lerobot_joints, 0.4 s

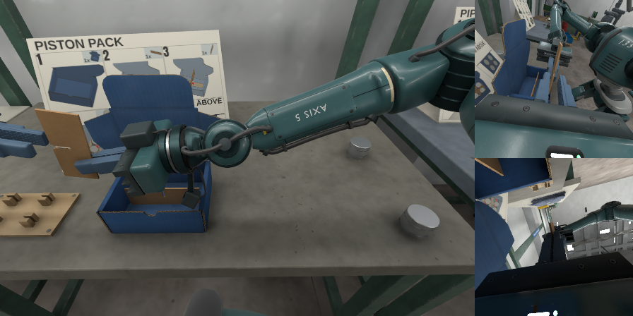R joints 107 19 -110 114 -45 -11 -34, 377 174 981, 11 98 -17, -99 11 0, 2. L joints 67 79 -59 102 163 -78 -77, 384 237 1018, -11 -97 -20, -99 12 1, 16. Torso joints 256. Base. Head -7 40. Camera 113 -10 1194, 76 -10 -65, -13 -99 0
{"right_j1.pos": 106.9, "right_j2.pos": 19.4, "right_j3.pos": -110.0, "right_j4.pos": 114.4, "right_j5.pos": -45.2, "right_j6.pos": -11.5, "right_j7.pos": -33.9, "right_grip.pos": 2, "left_j1.pos": 67.2, "left_j2.pos": 78.8, "left_j3.pos": -58.8, "left_j4.pos": 101.7, "left_j5.pos": 163.5, "left_j6.pos": -77.6, "left_j7.pos": -77.2, "left_grip.pos": 15, "t1.pos": 256.5, "forward.pos": 0.0, "left.pos": 0.0, "turn_left.pos": 0.0, "pan.pos": -7.2, "tilt.pos": 40.3}

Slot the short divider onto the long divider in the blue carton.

{"right_j1.pos": 107.7, "right_j2.pos": 20.5, "right_j3.pos": -106.8, "right_j4.pos": 111.4, "right_j5.pos": -49.4, "right_j6.pos": 1.9, "right_j7.pos": -35.8, "right_grip.pos": 0, "left_j1.pos": 74.1, "left_j2.pos": 76.3, "left_j3.pos": -56.8, "left_j4.pos": 94.4, "left_j5.pos": 150.9, "left_j6.pos": -88.8, "left_j7.pos": -69.4, "left_grip.pos": 27, "t1.pos": 256.5, "forward.pos": -0.1, "left.pos": 0.2, "turn_left.pos": 0.0, "pan.pos": -7.1, "tilt.pos": 40.3}
